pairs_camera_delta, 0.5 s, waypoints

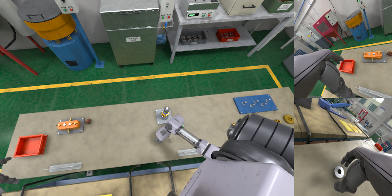R 111 295 905, 0 41 91, -81 54 -24, 55, tips 15 12 124, 24 82 125, 5 82 125, -11 40 66, -27 38 60. L -606 324 546, 0 41 91, 72 63 -28, 96, tips 15 12 123, 26 -105 124, 5 -106 125, -16 -106 122, -40 -102 103. Base. Camera 990, 0 -41 -91

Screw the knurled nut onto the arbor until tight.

R: position x=-9 y=+17 z=+24 rotation rx=+0.0 ry=+0.1 rz=+0.0 grip=-26 thumb thumb_x=+0 thumb_y=+15 thumb_z=+0 index index_x=-1 index_y=-14 index_z=+0 middle middle_x=+0 middle_y=-14 middle_z=+0 ring ring_x=+0 ring_y=+0 ring_z=+0 little little_x=+0 little_y=+0 little_z=+0 | L: position x=+0 y=+0 z=+0 rotation rx=+0.0 ry=+0.1 rz=+0.0 | base forward=+0 left=+0 turn_left=+0.0
